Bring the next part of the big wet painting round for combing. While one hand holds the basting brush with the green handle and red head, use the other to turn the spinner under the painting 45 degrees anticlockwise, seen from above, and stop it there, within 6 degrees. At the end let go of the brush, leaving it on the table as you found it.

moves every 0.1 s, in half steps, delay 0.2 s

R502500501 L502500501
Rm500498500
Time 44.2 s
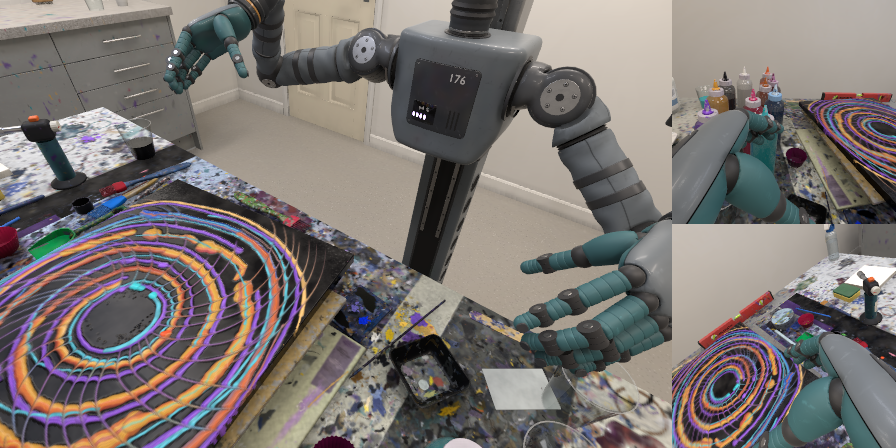C541 R450547390509556418401511496096t515488623i521606624m504606625r487607622l472604602e463570472 L551568299428566520547526584096t515512623i521394624m504394625r487393622l472396602e625593343

Ri498500500m500481499r500489501l500498501
Ri496500500m500456485r500458494l502476507
Ri495500500m502444462r502436467l506446496
Rm502458456r503448447l507438468
Ri498500500m502481468r502475456l504462454
Rl502488462
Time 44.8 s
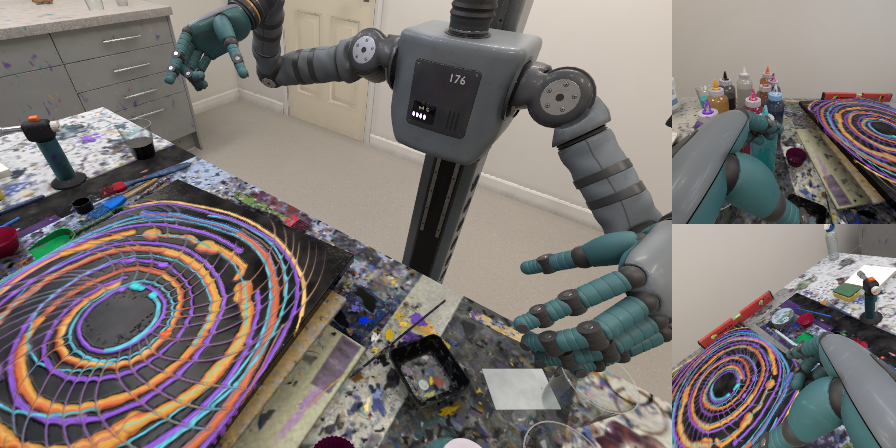C541 R450547389509556418401511496072t515488623i516604624m506545586r490540581l478542587e463570472 L551568299428566520547526584096t515512623i521394624m504394625r487393622l472396602e625593343

Rm500499494l500500484
Rm500500495r500501495l501500495
Lt507496501i500497499m500499500
Lt537474501i501491496m500491499r500496499
Rl500500499 Lt558443487i503475486m500478495r499487495l497496497
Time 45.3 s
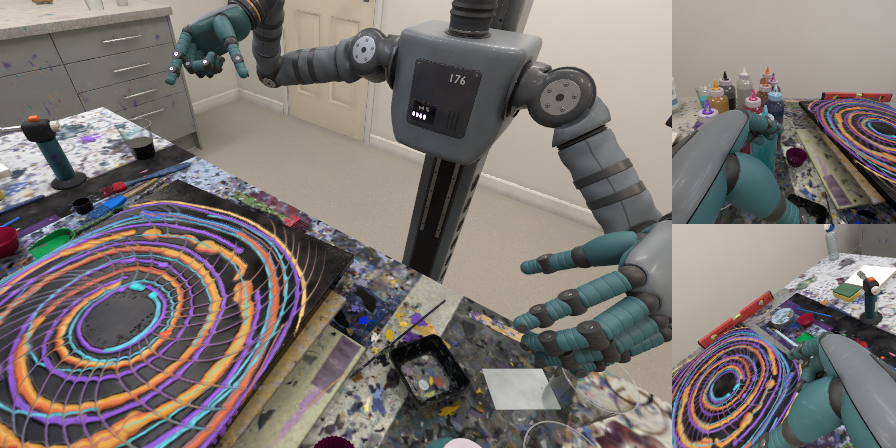C541 R450547389509556418401511496072t515488623i516605624m506543575r490540567l479539561e463570472 L551568299428566520547526584096t516511623i521394624m504394625r487393622l472396602e625593343

Lt551418467i505469479m500461482r497472485l494491493
Lt511411453i505470475m500464479r496469480l490484486
Lt486437463i503485485m501480487r496478484l491484485
Li501496496m501493493r498491492l494492492
Lt488490495i499502502m500501500l497497497
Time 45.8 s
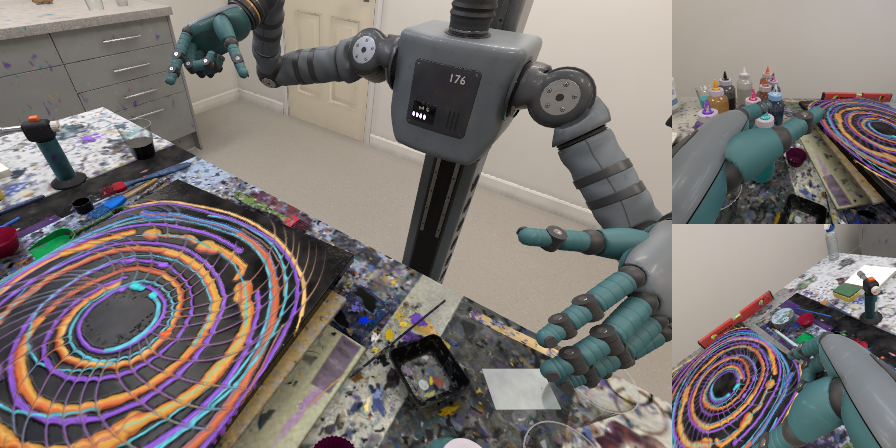C541 R450547389509556418401511496072t515488623i516605624m506543574r490540566l479539560e463570472 L551568299428566520547526584034t566404579i526360601m504350606r483358601l463382591e625593343

Lt495505505i493524518m499526516r500511509l499501500
Lt492520511i490558527m499573516r502550520l502523512
Lt483535511i492580520m501599481r505590499l511563506
Lt471544501i498565507m503577454r507586460l515575477
Lt471538494i501535498m502534455r506551446l512553458
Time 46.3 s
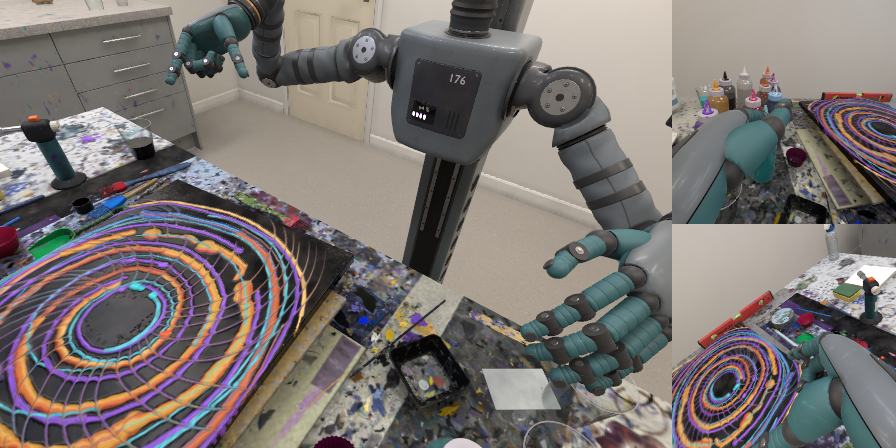C541 R450547389509556418401511496072t515488623i516605624m506543574r490540566l479539560e463570472 L551568299428566520547526584000t551417588i516412628m504422620r484409620l466409605e625593343

Lt481523493
Lt492509497i500503499m500501494r500501488
Lt497502498i500504499r500500497l501500495
R503502502501504498500t500506501i499495501 Lt498501499i500504499l500499496
R508510503504510495500t500511501i499489501 Lt499501499
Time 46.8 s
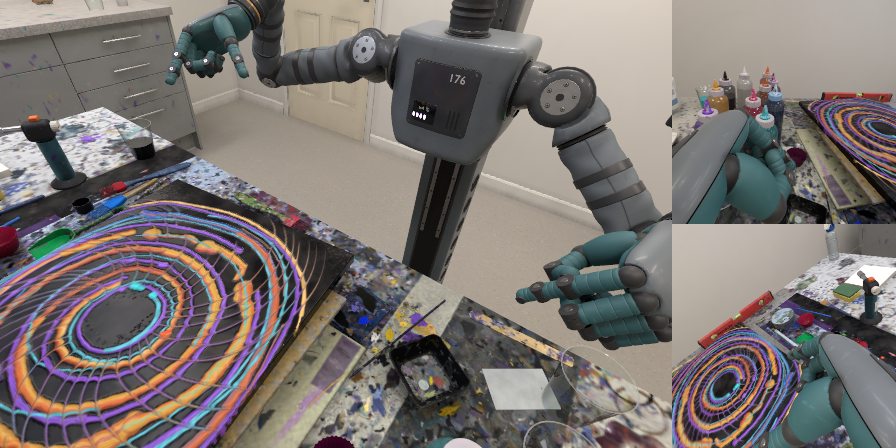C541 R450547389509556418401511496072t515488623i516605624m506543574r490540566l479539560e463570472 L551568299428566520547526584000t524454583i517449625m506456575r490460567l478462563e625593343

R513518503506518492500t500511501i500488501 Lt499501498
R517522501507524488500t500511500i500487496 Lt499501498
R516524502508526486500t500511494i500487488e500432523
R512522504507522488500t500512487i501487483
R509518505505518491500t500511484i501490487
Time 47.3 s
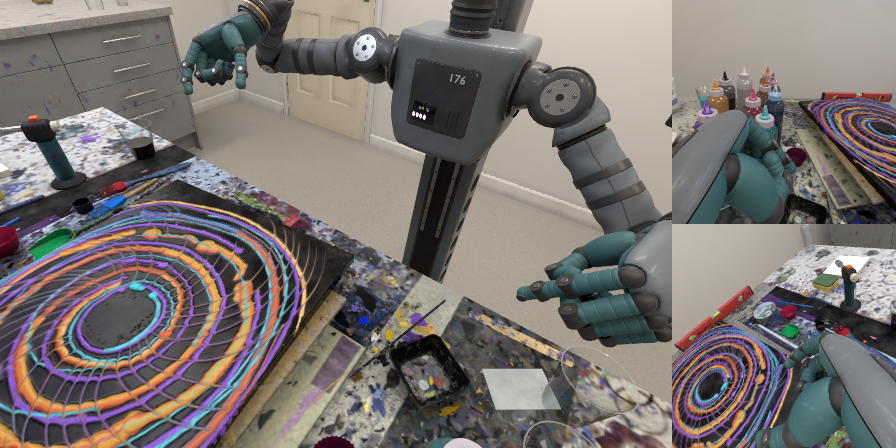C541 R453552390500561420403519514045t515504624i515585621m506543574r490540566l479539560e463558477 L551568299428566520547526584000t522456580i517452625m506457575r490460566l478461560e625593343

R509518502506516492500t501509487i502490493
R512520501507518491500t501511493i501491498e480508448
R514522501509522489500t500504498i500499499e481494452
R514522501509522489500t500501499i500499500e486482463
R514522501509522489500t500502500i500498501e492462481 Le498500499
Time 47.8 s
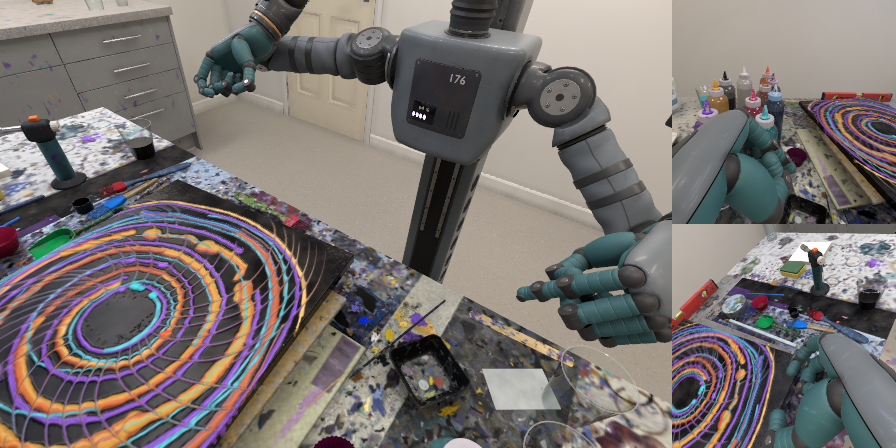C541 R455558390491566425409526534021t516521607i517571607m506543574r490540566l479539560e458558466 L551568298428567520547526584000t521456580i517452625m506457575r490460566l478461560e625593343

R514522501507522488500e496450489 Le498500499
R513524503507524488500t500503500i500498500e499450489
R514526501508526486500t501503499i501496498e498448483
R516528502510528485500t501500500i500500499e500448474
R516530502512530484500t500502499i500498499e498456468
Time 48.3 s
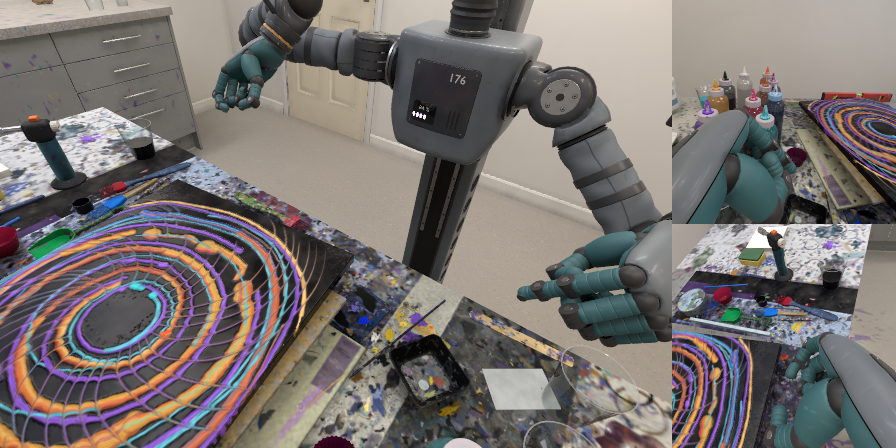C541 R459566390482573434425533557017t517524606i517568607m506543574r490540566l479539560e457546462 L551568299428566520547526584000t521456580i517452625m506457575r490460566l478461560e625593343

R516532502512532484500t500501500i500502501e499462459
R516534500511532483500i500501501e499470459
R516534500511532483500e501472460
R516534500511532483500e504470462
R514532498510532485500e506472464
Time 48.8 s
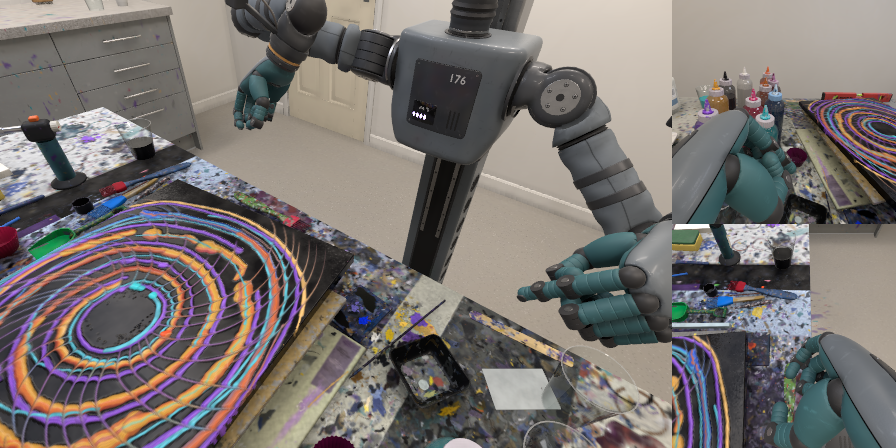C541 R462575391476583450451535580016t517525606i517569608m506543574r490540566l479539560e457535452 L551568298428566520547526584000t521456580i517452625m506457575r490460566l478461560e625593343

R514532498511532483500e507474465
R513534500511532483500e509474466
R513534500511532483500e509474469
R511534499511532483500e509476469
R510534497511532483500e506490467
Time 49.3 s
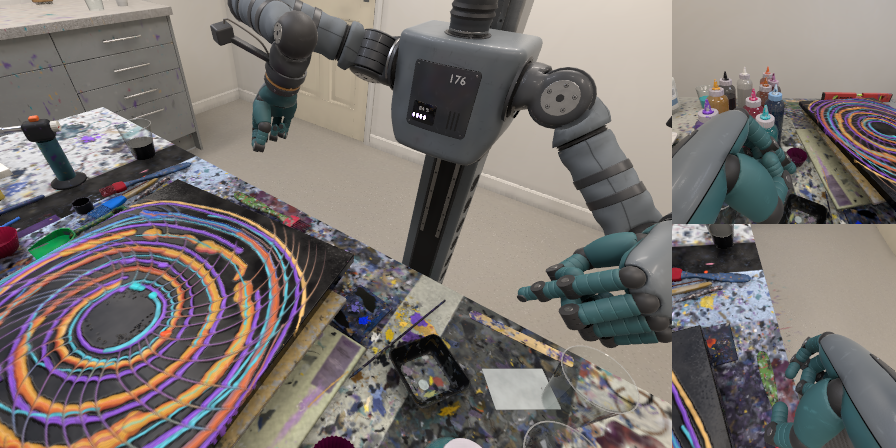C541 R466585390477591466484530594016t517525606i517569608m506543574r490540566l479539560e460528443 L551568298428566520547526584000t521456580i517452625m506457575r490460566l478461560e625593343

R508534499510532485500
R508534499510532485500 L500498503
R507536498511532483500
R507536498511532483500
R506536499511532483500
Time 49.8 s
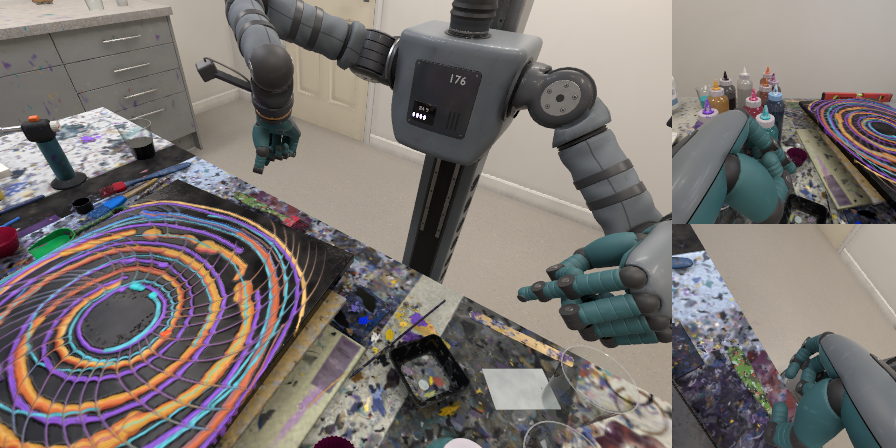C541 R468595390483597483518520596016t517525606i517569608m506543574r490540566l479539560e460529434 L551568298428566520547526584000t521456580i517452625m506457575r490460566l478461560e625593343

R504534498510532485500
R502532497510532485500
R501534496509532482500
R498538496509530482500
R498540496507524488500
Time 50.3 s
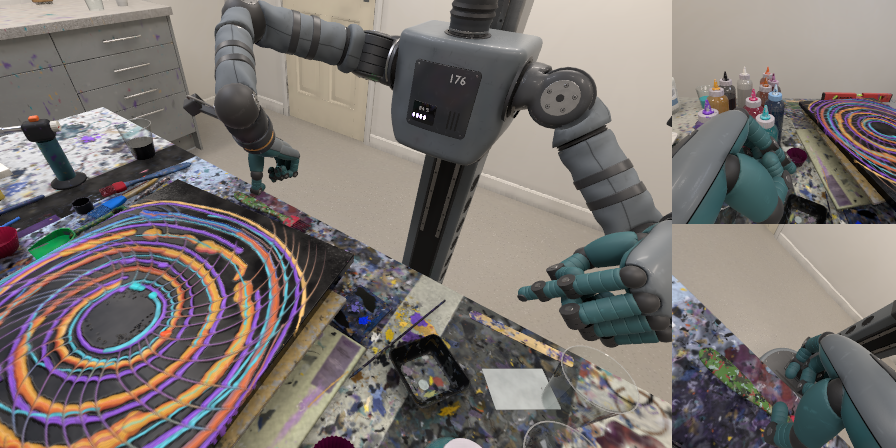C541 R469604389494600496546507588016t517525606i517569608m506543574r490540566l479539560e459537429 L551568298428566520547526584000t521456580i517452625m506457575r490460566l478461560e625593343

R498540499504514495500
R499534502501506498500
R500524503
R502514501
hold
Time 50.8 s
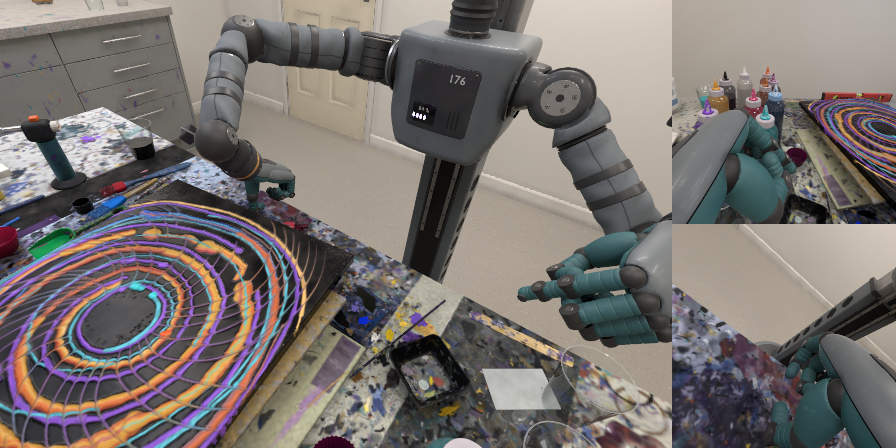C541 R469614388500600500557500582016t517525606i517569608m506543574r490540566l479539560e458543426 L551568298428566520547526584000t521456580i517452625m506457575r490460566l478461560e625593343

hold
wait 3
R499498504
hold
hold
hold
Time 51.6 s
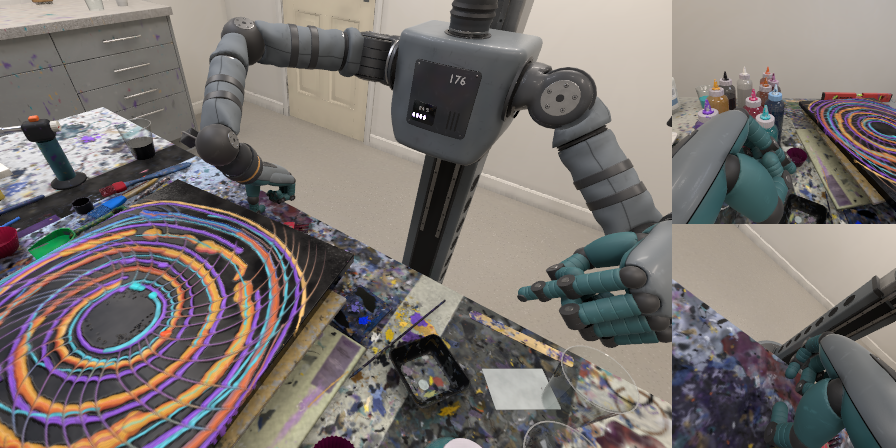C541 R469614388500600500557500582016t517525606i517569608m506543574r490540566l479539560e458543426 L551568298428566520547526584000t521456580i517452625m506457575r490460566l478461560e625593343

R505496507502494501500t499496500i499504500
R510490510505486504500t498491501i498509500
R514482514507478508500t498486508i498514508
R516476515510472510500t499485514i499517516
R515472517511468511500t499487516i499513516
R514470514511468511500t501493510i500506508
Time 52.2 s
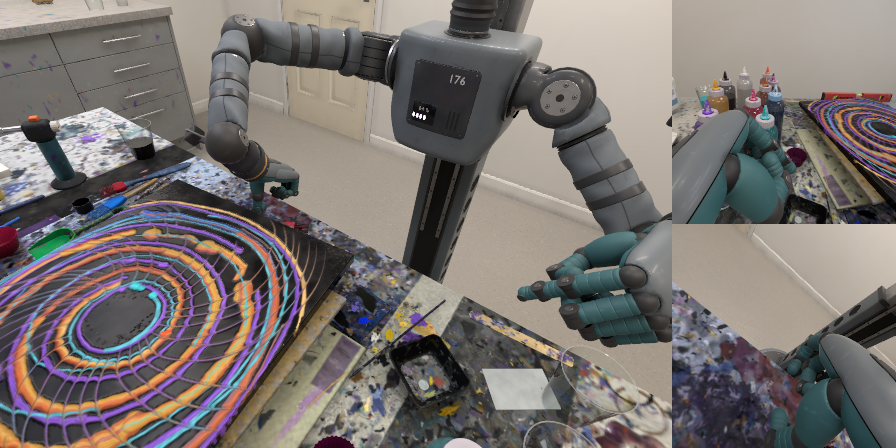C541 R471611391494600505544498590037t515512614i515584617m506543574r490540566l479539560e459540424 L551568298428566520547526584000t521456580i517452625m506457575r490460566l478461560e625593343

R511470509511468511500t502497504
R504472501511468511500t501499501
R495478491511468511500t499499500
R491484483511468511500t499499500e525482459
R488494480511468511500e529478457
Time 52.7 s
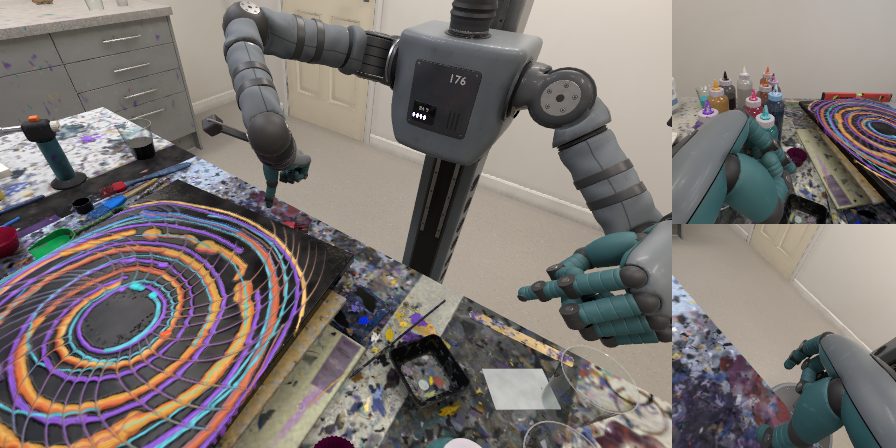C541 R472603392480597511515492599048t516504624i515590625m506543574r490540566l479539560e463535418 L551568298428566520547526584000t521456580i517452625m506457575r490460566l478461560e625593343

R486500479510468510500e528488458
R488504480510468510500
R489506481511468511500
R491508485511468511500
R493508487509468512500
